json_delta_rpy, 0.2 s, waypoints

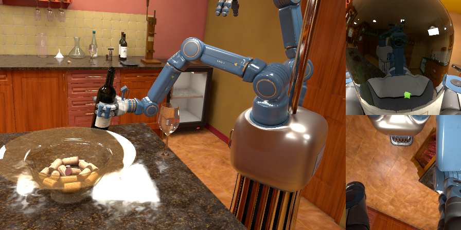R 308 44 544, 0 0 -100, 0 100 0, 115, tips 0 -72 116, 15 70 117, -15 70 117. L 607 502 145, 51 86 10, 82 -51 26, 47, tips 0 36 115, 15 -33 117, -16 -33 117. Camera -326 1395 576, 51 -79 -33, -82 -57 9

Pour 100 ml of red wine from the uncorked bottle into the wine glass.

{"right": {"position": {"x": -1.7, "y": -0.7, "z": 0.5}, "rotation": {"roll": 0.0, "pitch": -0.1, "yaw": 0.0}}, "left": {"position": {"x": -36.2, "y": -0.4, "z": 10.0}, "rotation": {"roll": -5.3, "pitch": -13.5, "yaw": 9.6}, "grip": 0.28, "thumb": {"thumb_x": 0.0, "thumb_y": -21.5, "thumb_z": -8.6}, "index": {"index_x": 0.4, "index_y": 19.0, "index_z": -7.2}, "middle": {"middle_x": 0.4, "middle_y": 19.1, "middle_z": -7.2}}}
